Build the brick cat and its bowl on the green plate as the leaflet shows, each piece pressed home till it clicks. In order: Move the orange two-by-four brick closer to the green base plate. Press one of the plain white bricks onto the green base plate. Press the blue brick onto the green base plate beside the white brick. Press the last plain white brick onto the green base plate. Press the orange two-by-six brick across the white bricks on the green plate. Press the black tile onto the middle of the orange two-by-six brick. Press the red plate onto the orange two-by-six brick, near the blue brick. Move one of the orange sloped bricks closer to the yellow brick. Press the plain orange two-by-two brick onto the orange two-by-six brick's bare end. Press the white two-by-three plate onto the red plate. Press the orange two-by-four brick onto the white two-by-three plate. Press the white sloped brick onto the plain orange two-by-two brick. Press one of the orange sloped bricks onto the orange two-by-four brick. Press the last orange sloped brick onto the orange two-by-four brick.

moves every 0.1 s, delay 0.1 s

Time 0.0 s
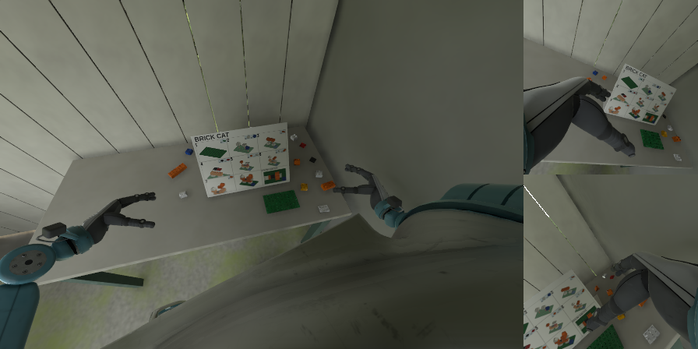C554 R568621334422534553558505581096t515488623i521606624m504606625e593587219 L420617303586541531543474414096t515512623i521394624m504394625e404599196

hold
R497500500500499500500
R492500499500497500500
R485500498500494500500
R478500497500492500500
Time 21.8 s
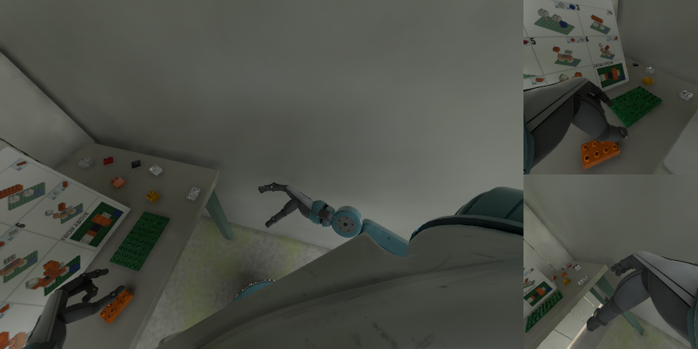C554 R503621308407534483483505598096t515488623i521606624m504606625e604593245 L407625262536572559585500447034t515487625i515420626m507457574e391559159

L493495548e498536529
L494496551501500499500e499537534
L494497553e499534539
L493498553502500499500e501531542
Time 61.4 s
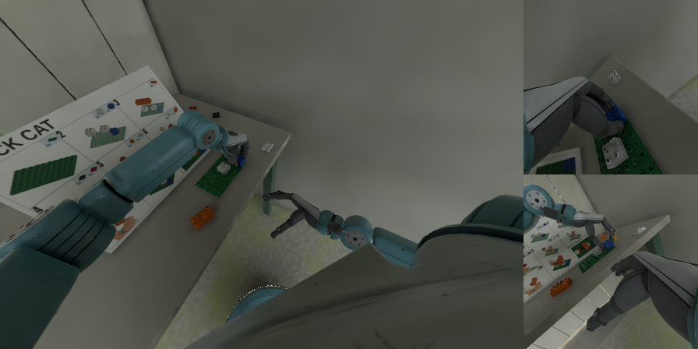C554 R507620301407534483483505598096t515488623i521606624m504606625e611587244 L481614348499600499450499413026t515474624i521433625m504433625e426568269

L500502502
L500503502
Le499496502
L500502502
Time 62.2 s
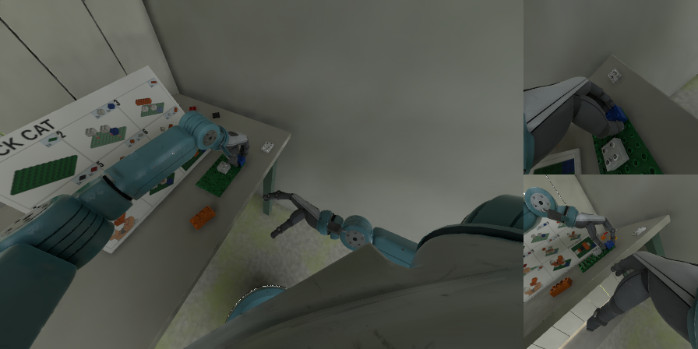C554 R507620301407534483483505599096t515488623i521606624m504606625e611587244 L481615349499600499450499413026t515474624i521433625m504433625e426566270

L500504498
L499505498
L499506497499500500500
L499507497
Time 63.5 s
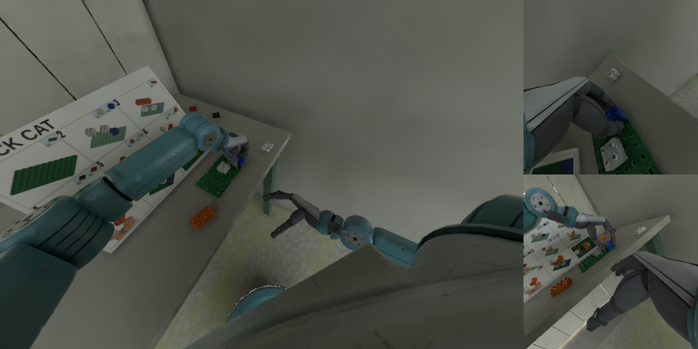C554 R507620301407534483483505598096t515488623i521606624m504606625e611587244 L481616348499600499450499413026t515474624i520433625m504433625e426566270

L500500500t501489498i500507498m500504499
L499500500t500501500i500501500m500501500
Li500499500m500499500
Lt500501500i500498500m500498500
Lt500501500i500497500m500497500
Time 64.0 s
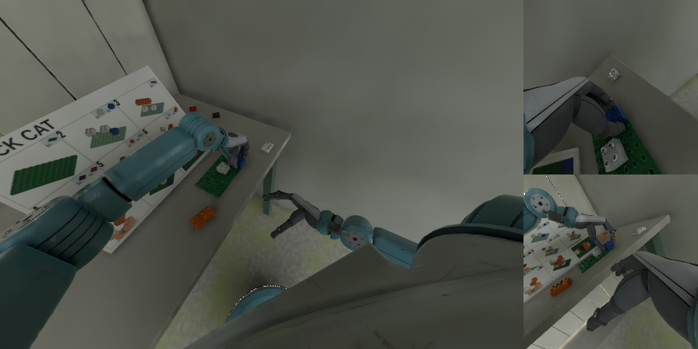C554 R507620301407534483483505598096t515488623i521606624m504606625e611587244 L480616348499600499450499413030t515477625i521432625m504432625e426566270

L500499500t500502500i500497500m500497500
L500496500t500508500i500492500m500492500
L500491500t500510500i500490500m500490500
L497488496t500508500
L492487492
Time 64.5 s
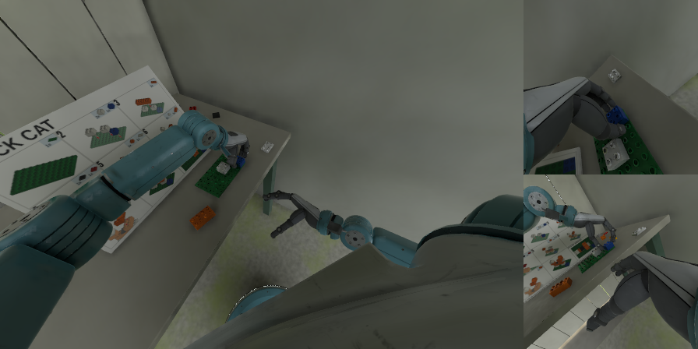C554 R507620301407534483483505598096t515488623i521606624m504606625e611587244 L480614348499600499450499413044t515483625i521424625m504424625e425566270

L489491489
L489495488
L490499490
L493501493
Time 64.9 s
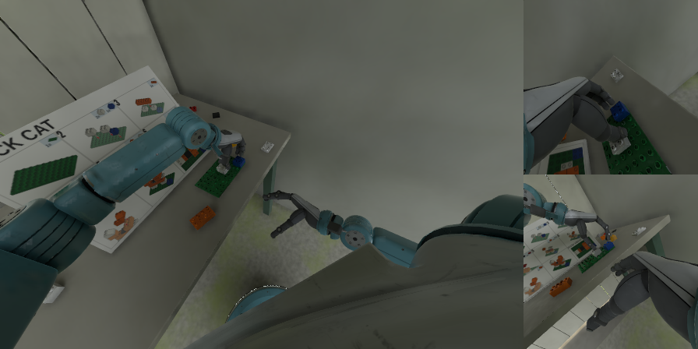C554 R507620301407534483483505598096t515488623i521606624m504606625e611587244 L477610344499600500450499413052t515487625i521420625m504420625e419565268

L497504496
L499507499
L499509500499500501500
L499509500498500501500
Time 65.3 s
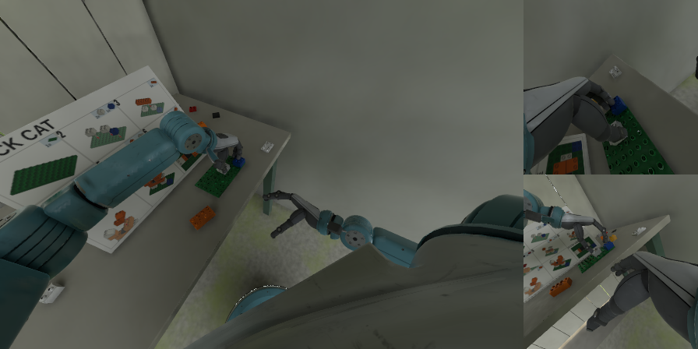C554 R507620301407534483483505598096t515488623i521606624m504606625e611587244 L475611342499600499450499413052t515487625i521420625m504420625e417567266

L499513499497500502500
L498518498496500503500i501499501m501499501
L497521498495500503500m501498501
L496524497494500504500
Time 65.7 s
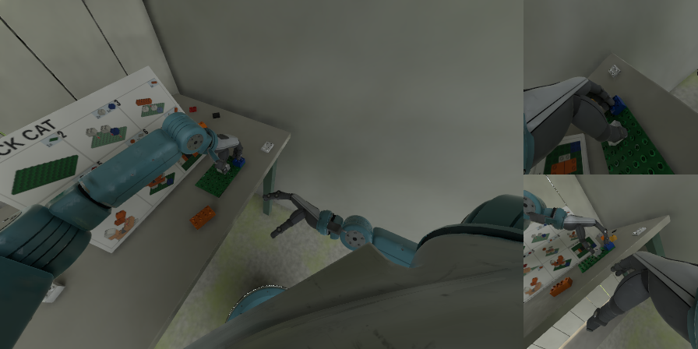C554 R506621301407534483484505599096t515488623i521606624m504606625e611587245 L475612343498600499450498413050t515487625i521421625m504421625e418567267

Li501497501m500497501
L496523496i501496501m500496501
L497518496495500503500i501495501
L498512497497500502500i501495502m500495502e499500500
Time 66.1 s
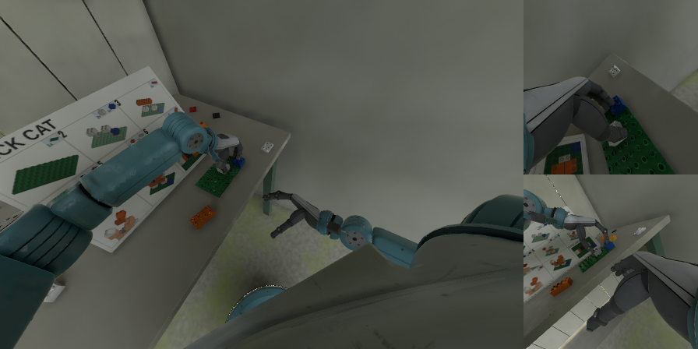C554 R506621301407534483483505599096t515488623i521606624m504606625e611587245 L475612344498600499450498413050t515487625i521422624m504422625e418567268

L499507498498500501500i501495502
L500503498498500501500
L501502499499500501500i501495501
L501502500m500497500
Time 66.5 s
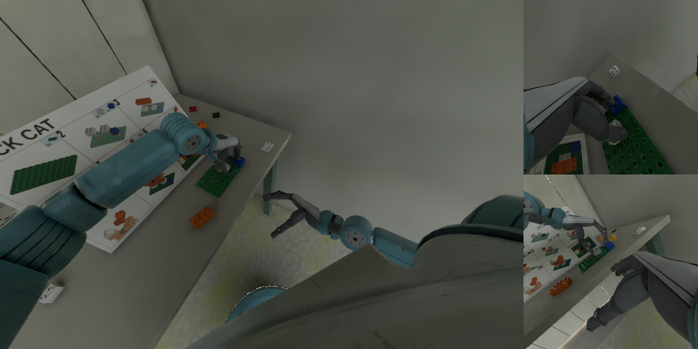C554 R507620301408534483483505598096t515488623i521606624m504606625e612587244 L475612342499600500450499413053t515487625i521419626m504419626e416566266

L500502500i500497500m500498500
hold
L500502500499500500500i500499499m500502499
hold
R500500500 L500501500i500500499m500503499
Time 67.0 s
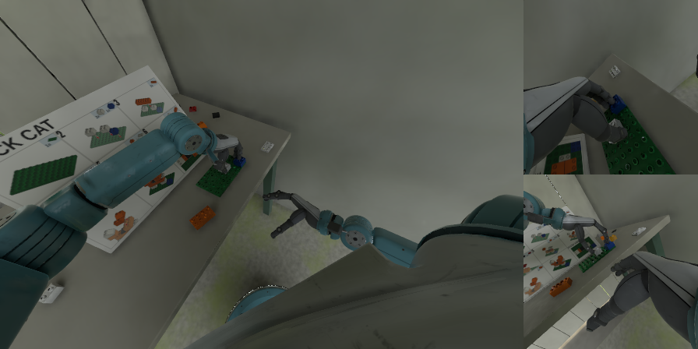C554 R507620301407534483483505598096t515488623i521606624m504606625e611587244 L475612342499600500450499413055t515487625i522417626m504418626e416566266

R500496500 L500497499
R499490501 L501491498i499501500
R497484505 L503485494i499502500
R495480511 L506483488
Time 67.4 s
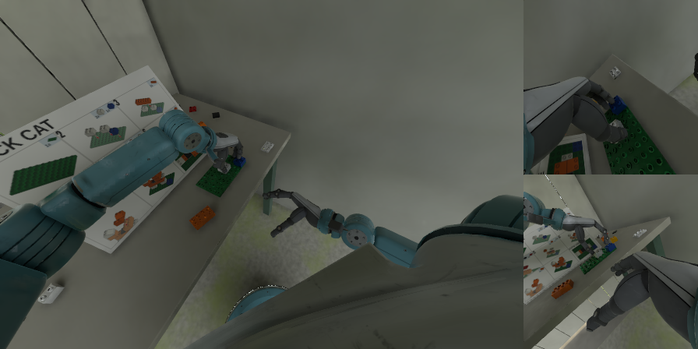C554 R506617301407534483483505598096t515488623i521606624m504606625e611588242 L475609341499600499450499413053t515487625i521418625m504420625e416566266

R492478518 L508485482
R489478524 L510488478
R488481525 L510491480
R489485524 L508495483
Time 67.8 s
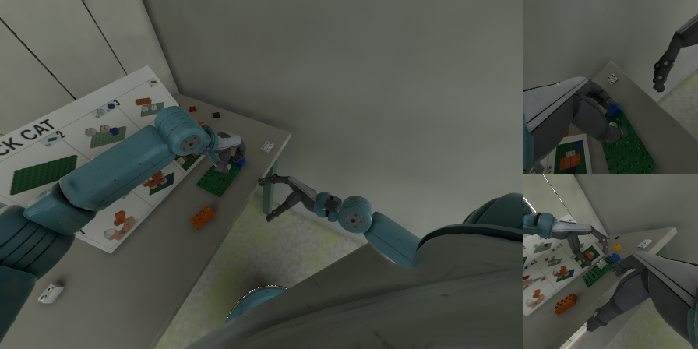C554 R502608310408534483483505598096t515488623i521606624m504606625e605594243 L479603334499600500450499413053t515487625i521419625m504420625e413565265

R491489520 L506497487
R493492516 L504499492
R495494511 L502500496
R496496508
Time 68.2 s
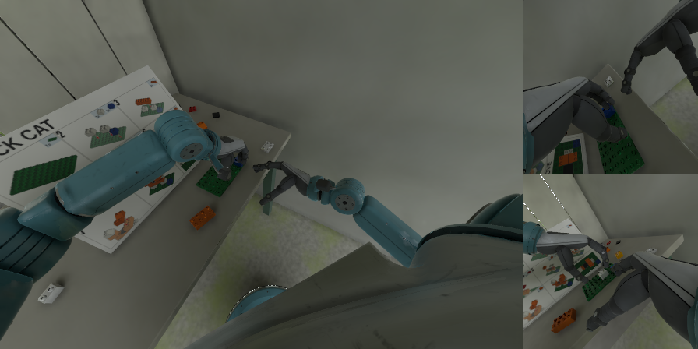C554 R499604318408534483483505598096t515488623i521606624m504606625e599599251 L481602329499600499450499413053t515487625i521419625m504420625e412565265

hold
hold
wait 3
B500499502
B500496510
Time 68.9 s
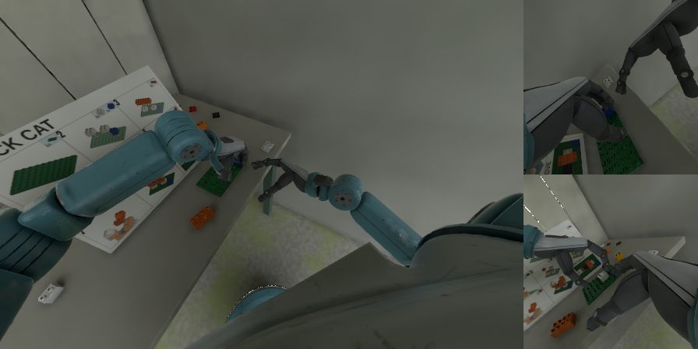C554 R498603319407534483483505598096t515488623i521606624m504606625e597600253 L481602329499600499450499413053t515487625i521419625m504420625e412565265

B501491520
B501487530
B501483540
B501480549
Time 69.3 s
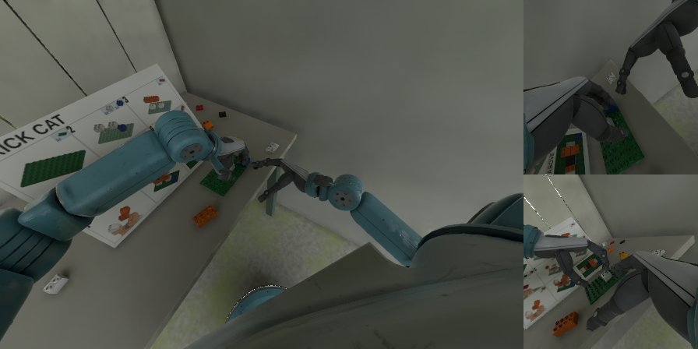C554 R498603319407534483483505598096t515488623i521606624m504606625e597600253 L481602329499600499450499413053t515487625i521419625m504420625e412565264

B501477557
B502474564
B502472569
B503470572
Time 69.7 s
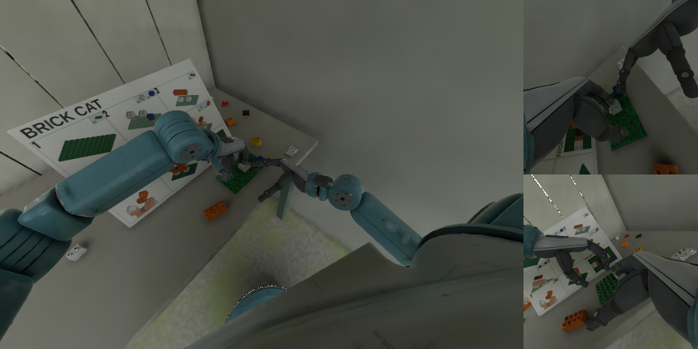C554 R498603319407534483483505598096t515488623i521606624m504606625e597600253 L481602329499600499450499413053t515487625i521419625m504420625e412565265

B503469575
R500500501 B503469577
B503469577
B502469574
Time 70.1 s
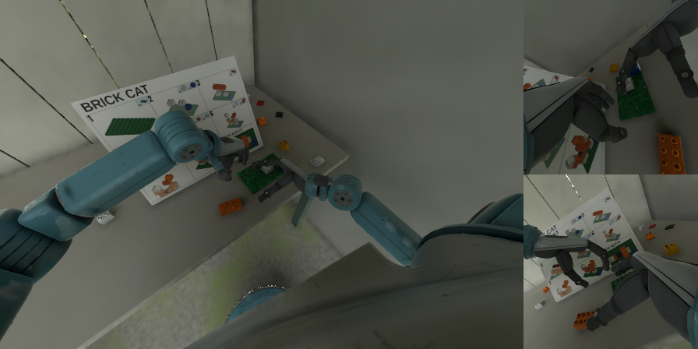C554 R498603319407534483483505598096t515488623i521606624m504606625e597600253 L481602329499600499450499413053t515487625i521419625m504420625e412565264

B502471571
B502473567
B502475561
L500500500 B502478553
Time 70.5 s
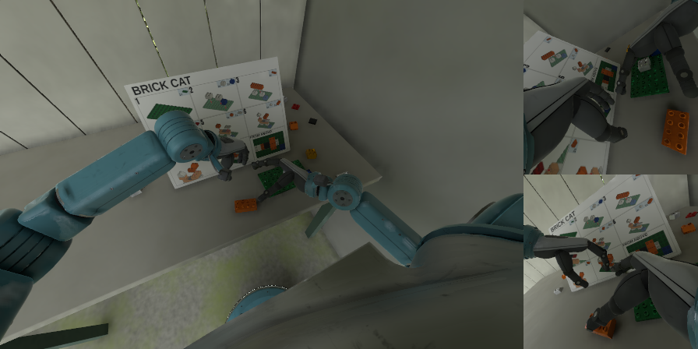C554 R498603319407534483483505598096t515488623i521606624m504606625e597601253 L481602329499600499450499413053t515487625i521419625m504420625e412565264

B501482545
B501485536
B501489527
B500493517
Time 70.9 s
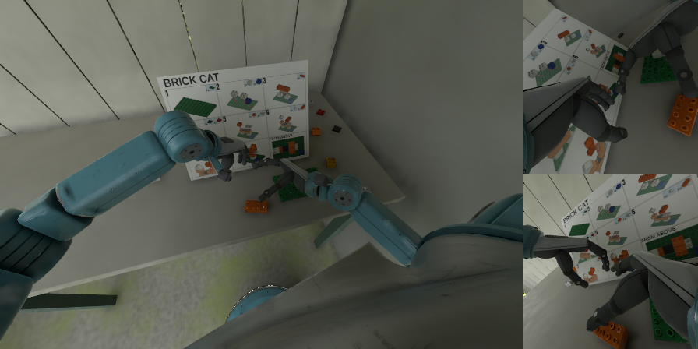C554 R498603319408534483483505598096t515488623i521606624m504606625e597600253 L481602329499600499450499413053t515487625i521419625m504420625e412565265

hold
hold
hold
hold
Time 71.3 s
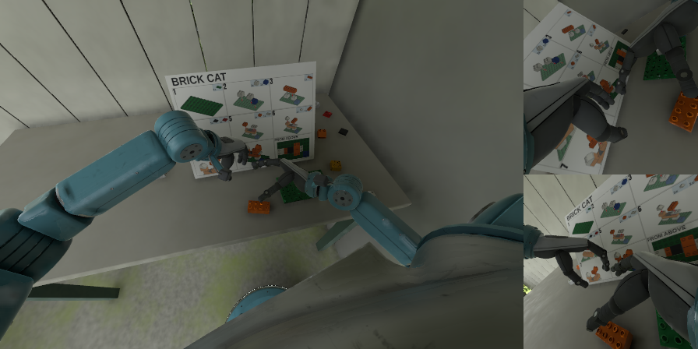C554 R498603319407534483483505598096t515488623i521606624m504606625e597601253 L481602329499600499450499413053t515487625i521419625m504420625e412565265

hold
Ri499500500m500493500
Ri497500500m500467494
Ri495500500m501444473
Ri495500500m502448457
